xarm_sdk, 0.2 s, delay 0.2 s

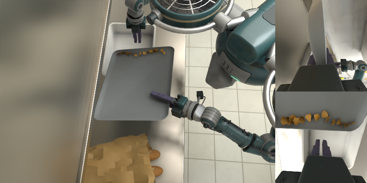R 217 -423 1042, 5 5 -100, 70 -71 0, 7. L 366 -139 1119, 32 -90 -30, -7 -33 94, 18. Camera 620 149 2055, -21 -34 -92, -76 64 -6
right.set_servo_cartesian([216.6, -422.8, 1041.6, -180.0, -4.1, 44.5])
right.set_gripper_position(74)
left.set_servo_cartesian([366.4, -138.8, 1119.3, 107.5, -9.5, 16.3])
left.set_gripper_position(189)

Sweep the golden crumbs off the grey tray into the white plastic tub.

right.set_servo_cartesian([248.6, -431.5, 1038.9, -172.9, -17.8, 41.4])
right.set_gripper_position(90)
left.set_servo_cartesian([356.6, -171.0, 1175.6, 117.2, -16.1, 13.5])
left.set_gripper_position(139)
